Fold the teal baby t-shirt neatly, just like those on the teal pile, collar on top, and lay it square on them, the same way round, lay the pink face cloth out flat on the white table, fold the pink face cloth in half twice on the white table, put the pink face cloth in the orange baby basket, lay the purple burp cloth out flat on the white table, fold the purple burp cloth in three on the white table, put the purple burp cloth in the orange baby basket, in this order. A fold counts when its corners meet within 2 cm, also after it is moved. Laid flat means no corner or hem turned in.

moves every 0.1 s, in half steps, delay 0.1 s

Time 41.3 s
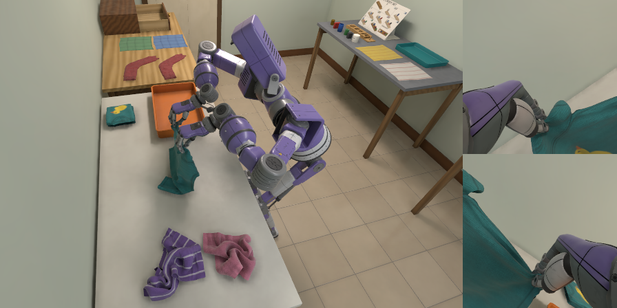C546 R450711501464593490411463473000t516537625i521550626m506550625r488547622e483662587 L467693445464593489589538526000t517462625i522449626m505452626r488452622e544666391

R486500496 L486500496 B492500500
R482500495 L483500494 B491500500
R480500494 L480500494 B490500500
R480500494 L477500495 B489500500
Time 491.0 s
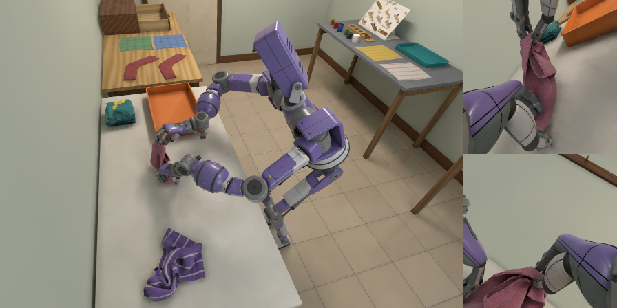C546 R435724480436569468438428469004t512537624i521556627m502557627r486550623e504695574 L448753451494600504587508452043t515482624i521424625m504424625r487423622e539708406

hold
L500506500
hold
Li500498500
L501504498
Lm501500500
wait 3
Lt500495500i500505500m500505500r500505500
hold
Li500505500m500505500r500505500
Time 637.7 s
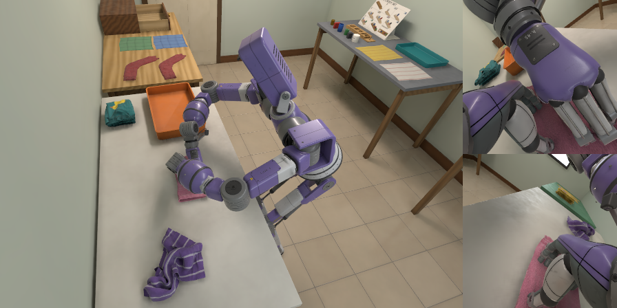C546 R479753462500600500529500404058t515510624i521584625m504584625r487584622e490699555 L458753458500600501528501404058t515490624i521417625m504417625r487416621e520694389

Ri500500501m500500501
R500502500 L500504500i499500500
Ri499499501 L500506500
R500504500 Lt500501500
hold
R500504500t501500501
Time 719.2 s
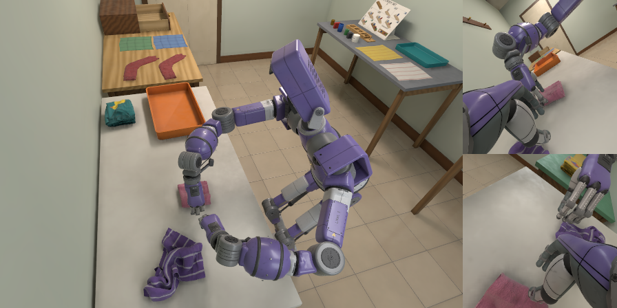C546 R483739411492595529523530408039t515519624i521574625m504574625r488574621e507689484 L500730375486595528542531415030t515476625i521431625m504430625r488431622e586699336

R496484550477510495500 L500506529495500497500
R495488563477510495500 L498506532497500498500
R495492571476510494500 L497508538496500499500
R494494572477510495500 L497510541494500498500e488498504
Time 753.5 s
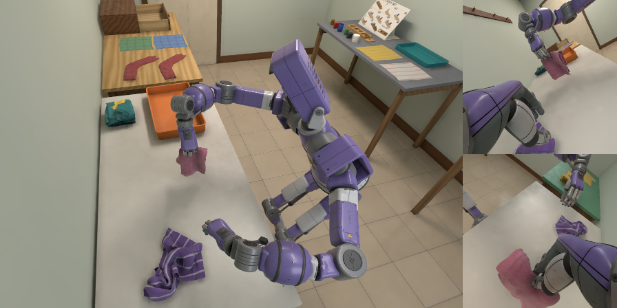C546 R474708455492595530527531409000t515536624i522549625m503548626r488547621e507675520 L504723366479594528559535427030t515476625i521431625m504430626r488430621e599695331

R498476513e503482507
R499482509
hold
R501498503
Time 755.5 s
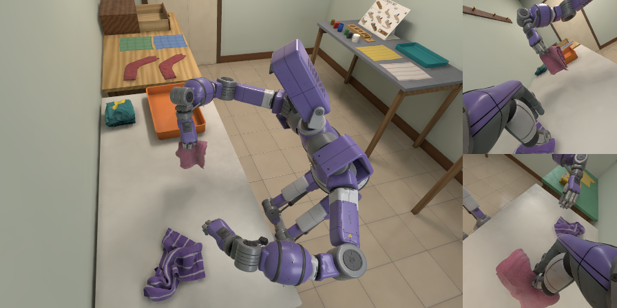C546 R474702458492595530527531409000t515536624i522549625m503548626r488547621e508672521 L504723366479594528559535427030t515476625i521431625m504430626r488430621e599694331

hold
hold
R500496500 L504496501497502501500
R498492499502500501500 L510490499
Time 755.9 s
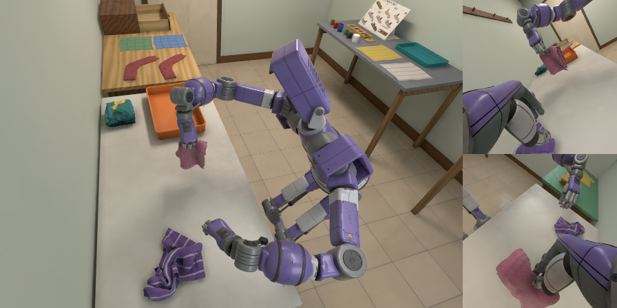C546 R474702458492595530527531409000t515536624i522549625m503548626r488547621e508672521 L504723366479594528559535427030t515476625i521431625m504430626r488430621e599694331

R498488499 L516482498498504499500
R498484499503498502500 L520476499497506498500
R498482499 L522474500497508498500
R498484499504500501500 L522474500497508498500
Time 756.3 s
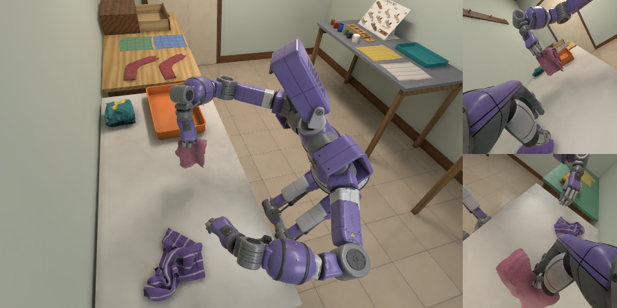C546 R473699458490595531527533409000t515536624i522549625m503548626r488547621e508671520 L508719366480595526556532424030t515476625i521431625m504430626r488430621e600693331

R498488499 L517480499497506498500
R498490499 L513486499
hold
hold
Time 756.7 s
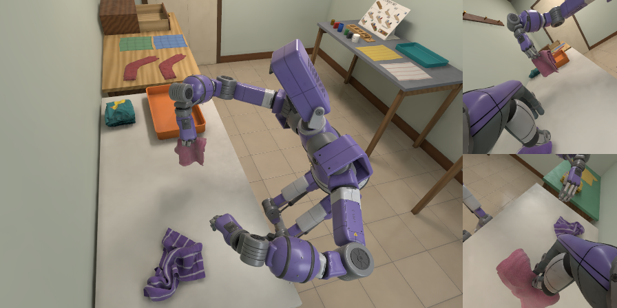C546 R473697458490594533527534410000t515536624i522549625m503548626r488547621e507669519 L511715365482595525554530421030t515476625i521431625m504430626r488430621e602691330

hold
hold
hold
hold
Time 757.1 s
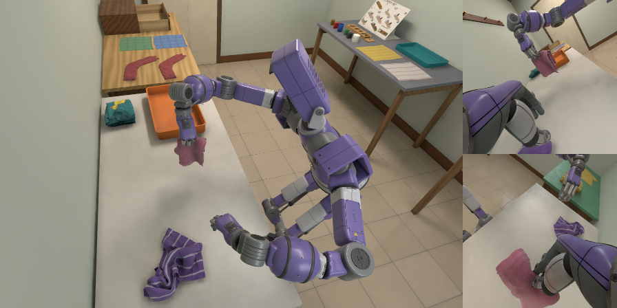C546 R473697458490594533527534410000t515536624i522549625m503548626r488547621e507669519 L511715365482595525554530421030t515476625i521431625m504430626r488430621e602690330

hold
hold
B500498500
B500496500
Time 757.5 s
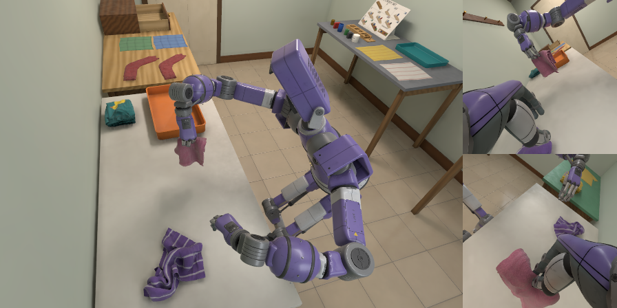C546 R473697458490594533527534410000t515536624i522549625m503548626r488547621e507669519 L511715365482595525554531421030t515476625i521431625m504430626r488430621e602690330

B500493500
B500490500
B500488500
B500485500
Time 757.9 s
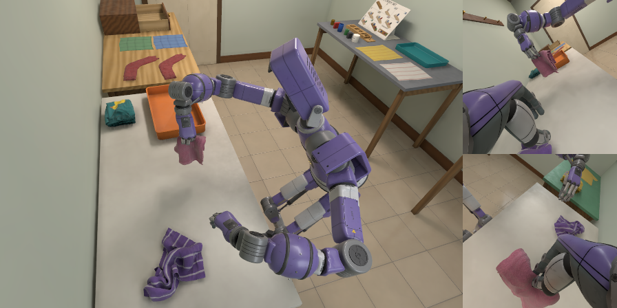C546 R472697461490594533527534410000t515536624i522549625m503548626r488547621e507669521 L510715368482595525554531422030t515476625i521431625m504430626r488430621e601690333

B500483501
B501480501
B501478501
B500475500
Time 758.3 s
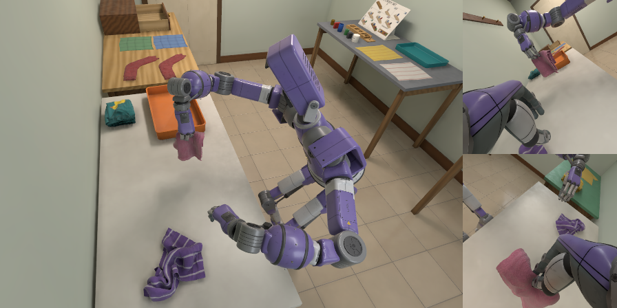C546 R470697468490594533527534410000t515536624i522549625m503548626r488547621e505669527 L508715375482595525554531422030t515476625i521431625m504430626r488430621e599690339

B500473500
B500472500
B500470501
B500468501
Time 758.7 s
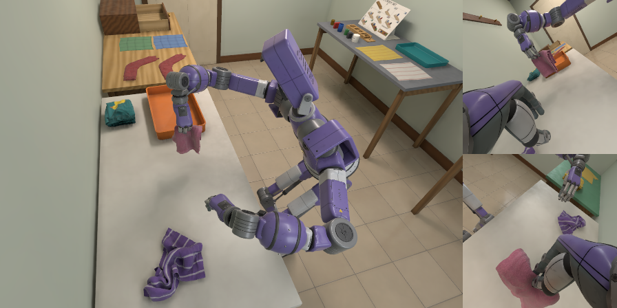C546 R467697479490594533527534410000t515536624i522549625m503548626r488547621e501669538 L505715386482595525554530422030t515476625i521431625m504430626r488430621e596690350

B501466501
B501464500
B501463500
B500461501
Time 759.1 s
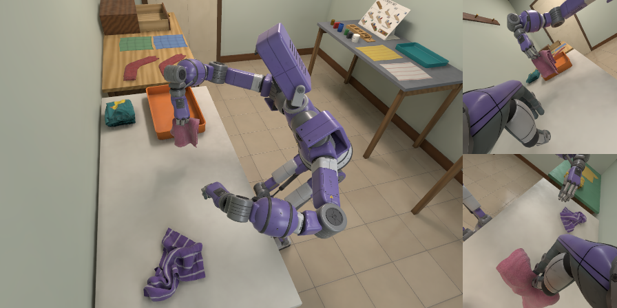C546 R462697492490594533527534410000t515536624i522549625m503548626r488547621e497669551 L501715400482595525554531422030t515476625i521431625m504430626r488430621e592690363

B500462501
B500460501
B501459501
B501459501
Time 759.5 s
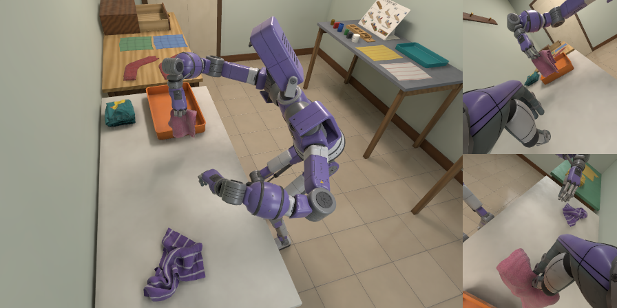C546 R458697508490594533527534410000t515536624i522549625m503548626r488547621e492669566 L497715415482595525554531422030t515476625i521431625m504430626r488430621e588690379

B501459501
B500459501
B500457501
B500458500
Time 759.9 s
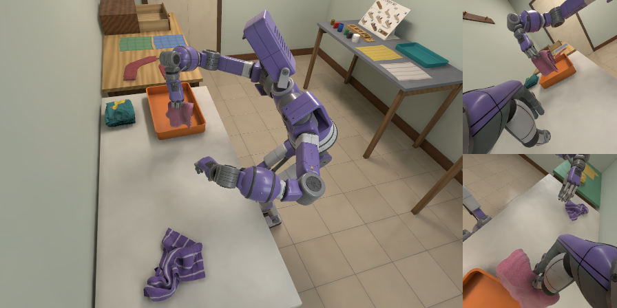C546 R452697524490594533528534410000t515536624i522549625m503548626r488547621e487669583 L492715431482595525555531422030t515476625i521431625m504430626r488430621e583690395

B501458500
B501460501
B501460501
B500461501
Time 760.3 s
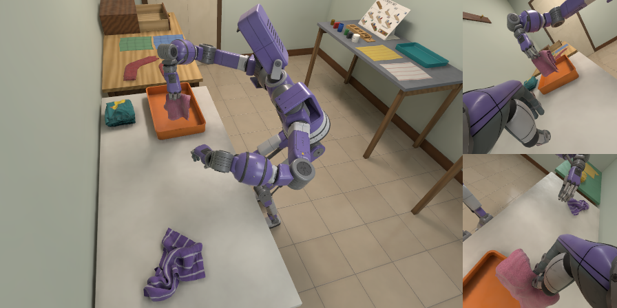C546 R447697540490594532528534410000t515536624i522549625m503548626r488547621e481669599 L486715448482595525555530422030t515476625i521431625m504430626r488430621e578690412

B500461501
B500462501
B501463500
B501465500
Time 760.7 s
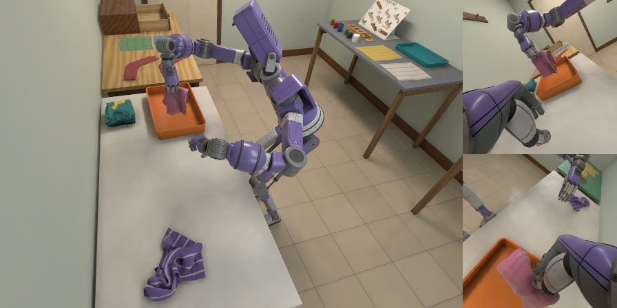C546 R442697555490594532528534410000t515536624i522549625m503548626r488547621e477669614 L482715463482595525555531422030t515476625i521431625m504430626r488430621e574690427

B501467501
B500469501
B500470501
B500473500
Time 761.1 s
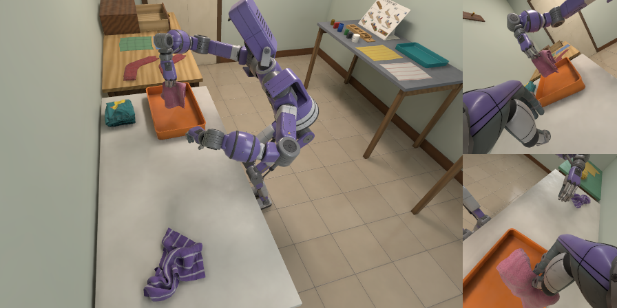C546 R438697568490594532528534410000t515536624i522549625m503548626r488547621e472669627 L478715476482595525555530422030t515476625i521431625m504430626r488430621e570690440

B500475500
B500477500
B500479501
B501481501
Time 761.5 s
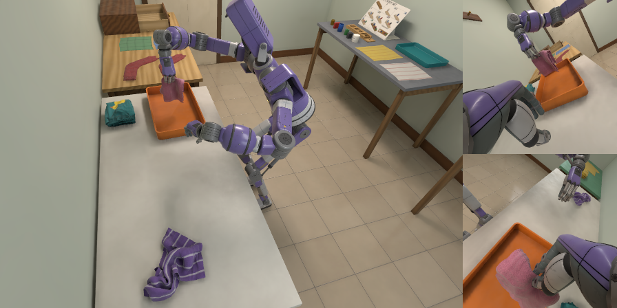C546 R435697577490594532528534410000t515536624i522549625m503548626r488547621e469669637 L475715485482595525555531422030t515476625i521431625m504430626r488430621e567690450

B501484500
R499500497502500501500 B500487500
B500490500
B500492500
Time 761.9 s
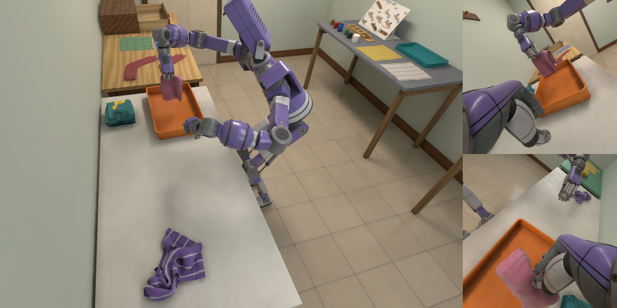C546 R433697583490594533528534410000t515536624i522549625m503548626r488547621e467669644 L473715491482595524555530422030t515476625i521431625m504430626r488430621e564690457

B500495500
B500497500
hold
hold
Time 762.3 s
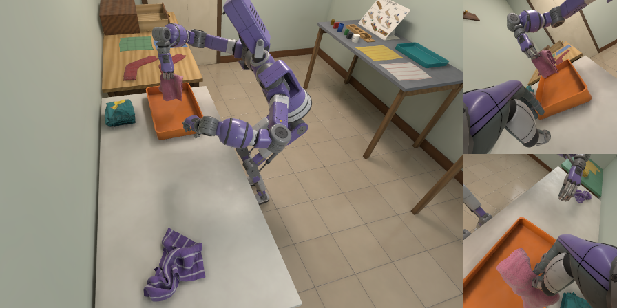C546 R432697585489594533528535411000t515536624i522549625m503548626r488547621e466669646 L472715493482595525555530422030t515476625i521431625m504430626r488430621e564690459

hold
hold
hold
hold
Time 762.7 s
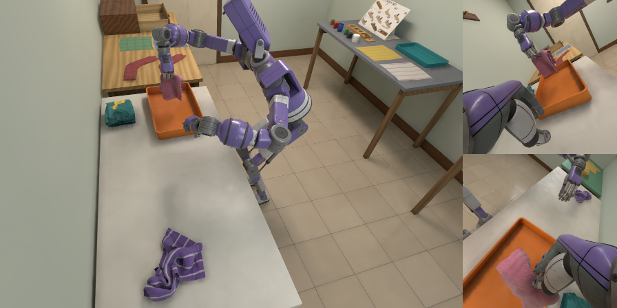C546 R432697585489594533528535411000t515536624i522549625m503548626r488547621e466669646 L472715493482595525555531422030t515476625i521431625m504430626r488430621e564690459

hold
hold
hold
hold
